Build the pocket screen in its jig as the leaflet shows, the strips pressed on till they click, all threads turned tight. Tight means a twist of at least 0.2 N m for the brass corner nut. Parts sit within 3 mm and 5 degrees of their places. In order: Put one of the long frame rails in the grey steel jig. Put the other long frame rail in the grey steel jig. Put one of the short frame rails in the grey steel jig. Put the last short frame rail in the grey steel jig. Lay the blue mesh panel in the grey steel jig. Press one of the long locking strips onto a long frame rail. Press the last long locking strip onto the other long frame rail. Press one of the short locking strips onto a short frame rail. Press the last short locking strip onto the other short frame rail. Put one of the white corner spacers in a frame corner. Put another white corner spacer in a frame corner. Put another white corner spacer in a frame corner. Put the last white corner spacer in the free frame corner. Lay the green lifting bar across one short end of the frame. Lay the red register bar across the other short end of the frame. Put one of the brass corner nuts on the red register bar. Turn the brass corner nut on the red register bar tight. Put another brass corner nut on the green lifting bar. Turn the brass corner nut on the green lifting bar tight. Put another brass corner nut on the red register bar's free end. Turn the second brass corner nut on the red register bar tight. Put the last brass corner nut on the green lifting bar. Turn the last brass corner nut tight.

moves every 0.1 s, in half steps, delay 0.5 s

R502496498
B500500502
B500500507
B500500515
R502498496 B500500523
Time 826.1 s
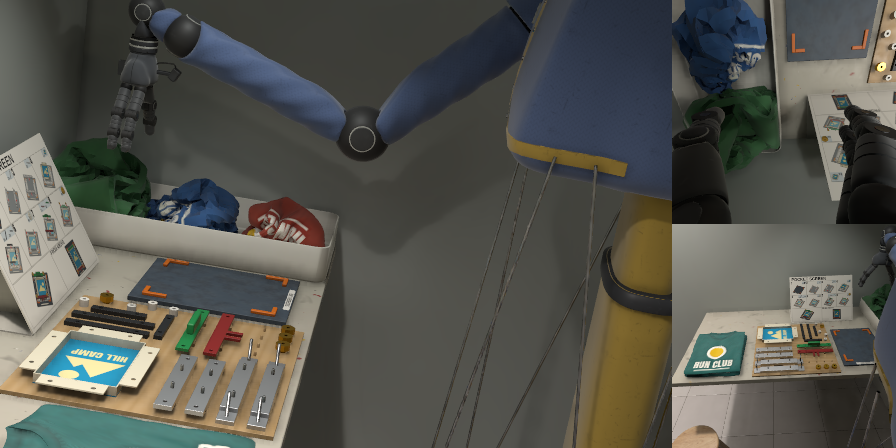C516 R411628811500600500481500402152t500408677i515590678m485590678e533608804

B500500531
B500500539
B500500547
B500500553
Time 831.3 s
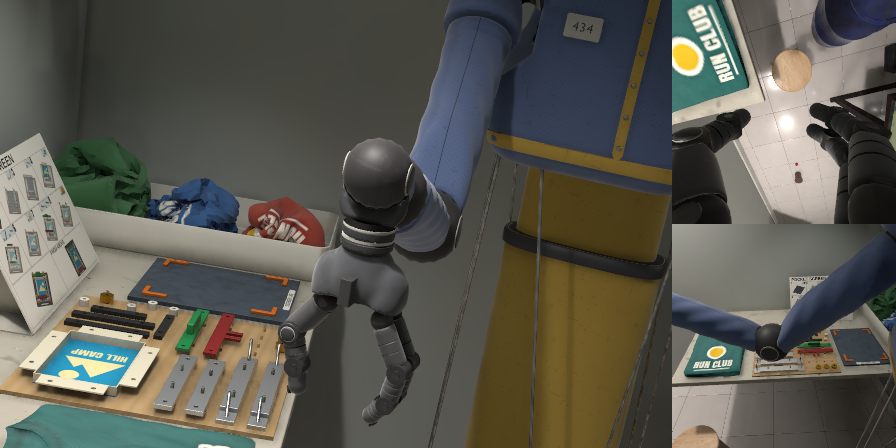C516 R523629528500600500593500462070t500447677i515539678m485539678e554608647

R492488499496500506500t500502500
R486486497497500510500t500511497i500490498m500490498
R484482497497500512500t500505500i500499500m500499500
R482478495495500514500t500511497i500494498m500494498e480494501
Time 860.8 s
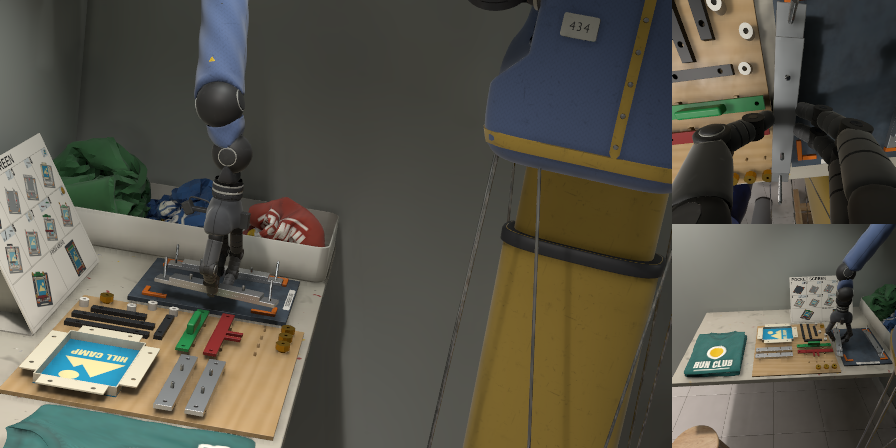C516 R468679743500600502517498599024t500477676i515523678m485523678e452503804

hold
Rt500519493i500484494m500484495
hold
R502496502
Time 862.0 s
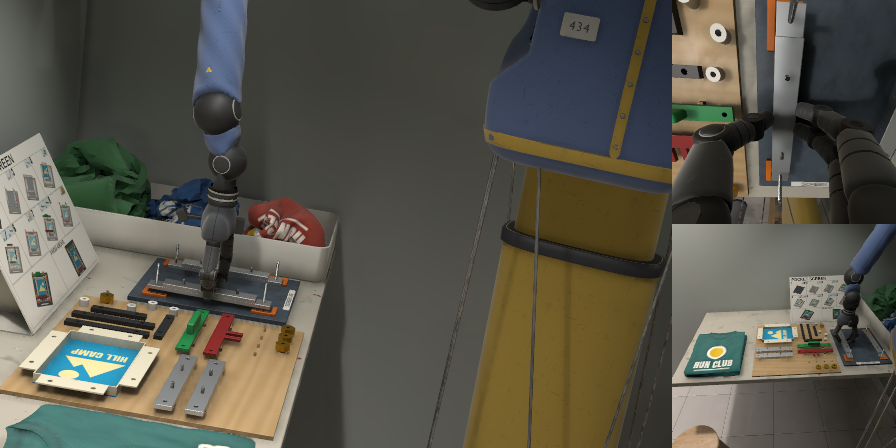C516 R465685750498600502508498600024t500476676i515523677m485523678e451505802

R500504498
R500502496500500498500
R500500496500500498500
R500500496
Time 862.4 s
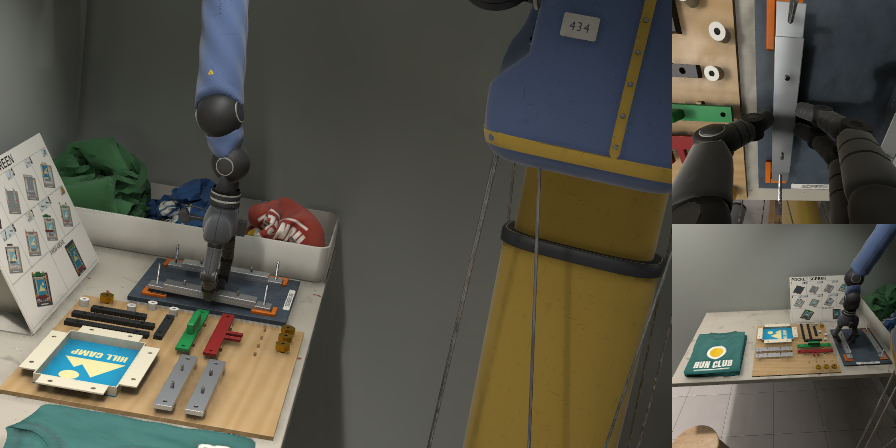C516 R466686750497600503508498600024t500476676i515523677m485523678e451505802

hold
hold
R502490500498500498500
R502482504
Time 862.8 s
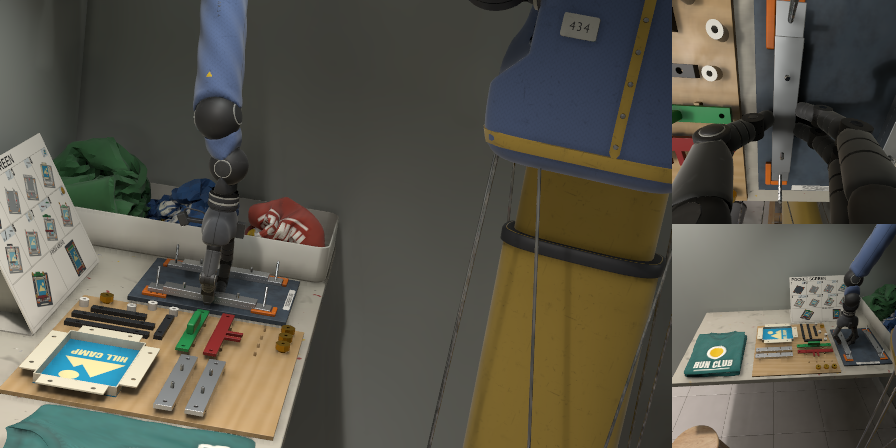C516 R466687749498600503508498600024t500476676i515523677m485523678e451506801

hold
R502496502500500502500
R504502500
R506502500500500502500
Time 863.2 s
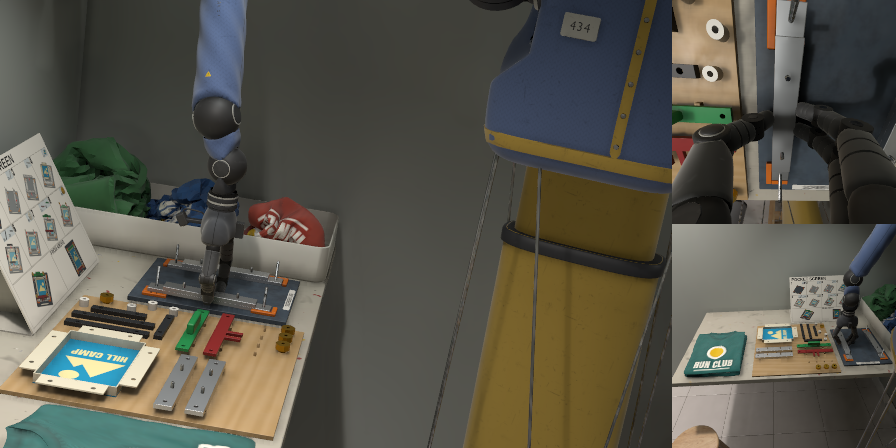C516 R466687749499600502508498600024t500477676i515523677m485523678e451506802

R506498502
R508498501
R506500502
R504502500500500498500
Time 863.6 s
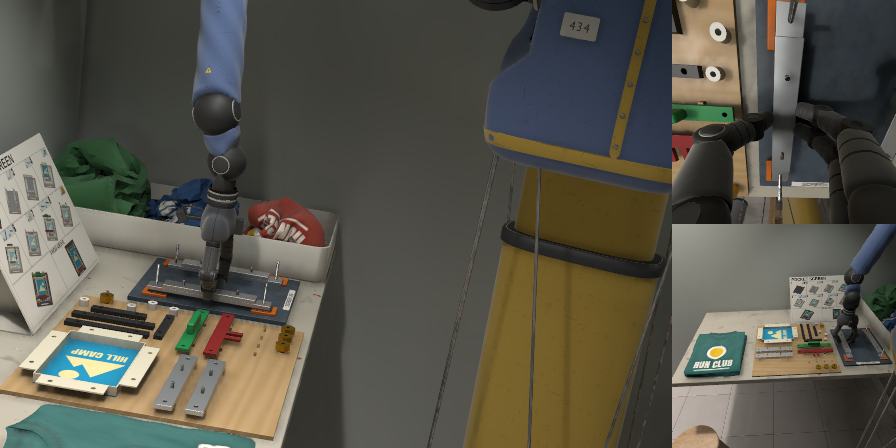C516 R466686749499600502508498600024t500476676i515523677m485523678e451505802

R500504498500500496500
R500502496500500496500
R500500494
R500498494
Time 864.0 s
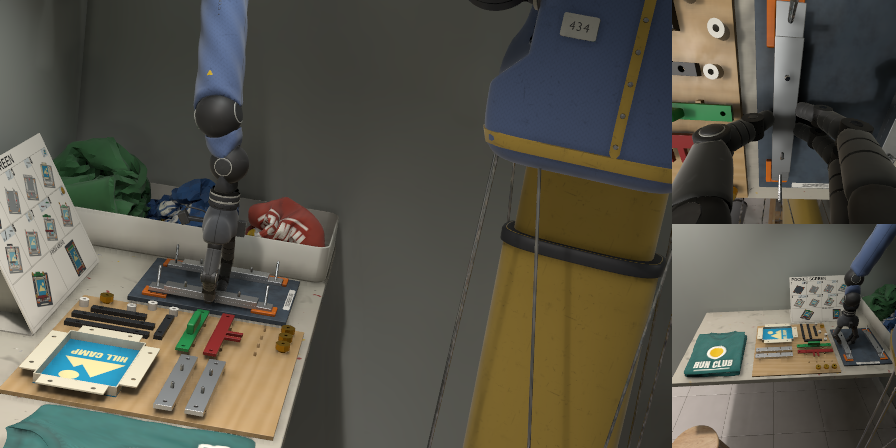C516 R466687749498600502508498600024t500476676i515523677m485523678e451506802

hold
hold
R502498498t500509497i500492497m500492497
Rt500499500i500499500m500499500
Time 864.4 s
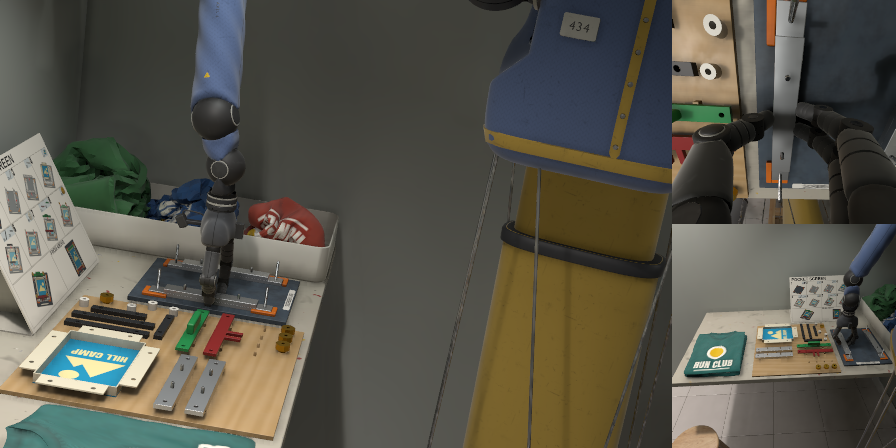C516 R466688749501600502508498600024t500477676i515523677m485523678e451507801

Rt500498500i500501500m500501500
R502494498t500497500i500502500m500502500
R502476498t500497500i500503500m500503500
R501456492500504500500
R506444470500516500500
R512446439498528502500i500499500
R514460407498542502500t500499501i500499500m500499500
